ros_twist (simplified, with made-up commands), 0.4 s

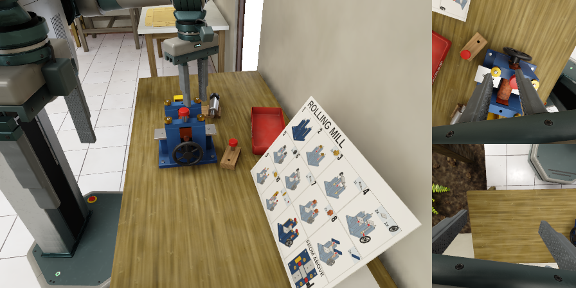R 368 -477 1138, 0 0 -100, 0 100 0, 128. L 524 -106 1043, 0 0 -100, -79 -61 0, 40. Base. Camera 593 -789 1424, -1 79 -62, 100 2 0

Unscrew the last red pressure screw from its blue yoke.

right_twist: {linear: {x: 0.000, y: 0.000, z: 0.000}, angular: {x: 0.00, y: 0.00, z: 0.00}}
right_gripper: {position: 0.128}
left_twist: {linear: {x: -0.050, y: 0.014, z: -0.086}, angular: {x: -0.01, y: -0.01, z: -0.68}}
left_gripper: {position: 0.040}
cmd_vel: {linear: {x: 0.000, y: 0.000}, angular: {z: 0.000}}
